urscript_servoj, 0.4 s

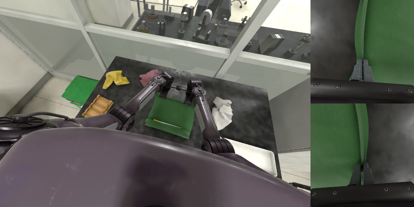R joints 25 -6 -14 55 1 -80 -72, 558 -96 814, 1 0 -100, 100 -6 1, 6. L joints 30 -6 -18 49 -17 -77 -59, 566 68 815, 1 0 -100, -100 5 -1, 2. Torso joints 866. Base. Head 15 62. Camera 120 16 1558, 45 12 -89, 26 -97 0
servoj([0.4279, -0.1099, -0.2440, 0.9660, 0.0130, -1.3921, -1.2590]) # right
rq_move(242) # right
servoj([0.5190, -0.0978, -0.3073, 0.8490, -0.2945, -1.3467, -1.0213]) # left
rq_move(251) # left
set_torso([0.866])
set_base([0.000, 0.000, 0.0000])
set_head([0.2610, 1.0819])

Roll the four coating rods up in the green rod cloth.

servoj([0.2964, -0.0684, -0.2866, 1.2265, 0.0227, -1.4502, -1.2420]) # right
rq_move(244) # right
servoj([0.3802, -0.0527, -0.3394, 1.1338, -0.3136, -1.4283, -0.9746]) # left
rq_move(246) # left
